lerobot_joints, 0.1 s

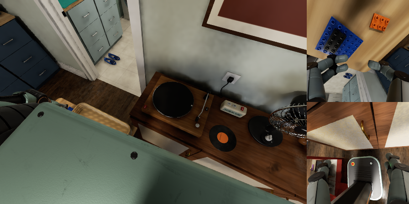R joints -42 2 81 69 -22 36, 170 -175 741, 48 34 -81, 0 -92 -39, 126, tips 0 -75 146, 12 74 147, -12 74 147. L joints -52 75 75 67 -28 -64, 206 718 899, 9 27 -96, -47 86 20, 41, tips 0 30 129, 12 -28 130, -12 -29 130. Torso joints 902. Base. Camera 111 26 1645, 44 17 -88, 37 -93 0
{"right_j1.pos": -41.7, "right_j2.pos": 2.5, "right_j3.pos": 81.4, "right_j4.pos": 69.3, "right_j5.pos": -22.0, "right_j6.pos": 36.4, "right_grip.pos": 100, "right_thumb_x.pos": 0.0, "right_thumb_y.pos": -74.9, "right_thumb_z.pos": 145.6, "right_index_x.pos": 11.5, "right_index_y.pos": 73.7, "right_index_z.pos": 146.7, "right_middle_x.pos": -11.5, "right_middle_y.pos": 73.7, "right_middle_z.pos": 146.7, "left_j1.pos": -51.6, "left_j2.pos": 74.8, "left_j3.pos": 75.3, "left_j4.pos": 67.1, "left_j5.pos": -28.3, "left_j6.pos": -63.5, "left_grip.pos": 33, "left_thumb_x.pos": 0.0, "left_thumb_y.pos": 30.0, "left_thumb_z.pos": 129.3, "left_index_x.pos": 11.5, "left_index_y.pos": -28.4, "left_index_z.pos": 130.4, "left_middle_x.pos": -11.5, "left_middle_y.pos": -28.6, "left_middle_z.pos": 130.5, "t1.pos": 902.0, "forward.pos": 0.0, "left.pos": 0.0, "turn_left.pos": 0.0}

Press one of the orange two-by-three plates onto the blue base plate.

{"right_j1.pos": -41.7, "right_j2.pos": 2.5, "right_j3.pos": 81.4, "right_j4.pos": 69.2, "right_j5.pos": -22.0, "right_j6.pos": 36.4, "right_grip.pos": 100, "right_thumb_x.pos": 0.0, "right_thumb_y.pos": -74.9, "right_thumb_z.pos": 145.6, "right_index_x.pos": 11.5, "right_index_y.pos": 73.6, "right_index_z.pos": 146.8, "right_middle_x.pos": -11.5, "right_middle_y.pos": 73.6, "right_middle_z.pos": 146.8, "left_j1.pos": -50.5, "left_j2.pos": 73.5, "left_j3.pos": 71.4, "left_j4.pos": 67.5, "left_j5.pos": -27.6, "left_j6.pos": -45.0, "left_grip.pos": 33, "left_thumb_x.pos": 0.0, "left_thumb_y.pos": 29.9, "left_thumb_z.pos": 129.4, "left_index_x.pos": 11.5, "left_index_y.pos": -28.3, "left_index_z.pos": 130.5, "left_middle_x.pos": -11.5, "left_middle_y.pos": -28.4, "left_middle_z.pos": 130.6, "t1.pos": 902.1, "forward.pos": 0.0, "left.pos": -0.1, "turn_left.pos": 0.0}
